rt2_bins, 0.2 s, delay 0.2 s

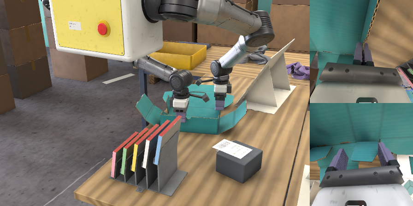R 539 -162 907, 1 1 -100, 93 37 1, 81. L 325 -80 901, -1 0 -100, -94 -34 0, 3. Base. Camera -806 -699 1535, 77 51 -40, 54 -84 -3

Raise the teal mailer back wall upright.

0 116 123 133 128 128 127 39 128 128 128 128 128 128 246 128 128 128
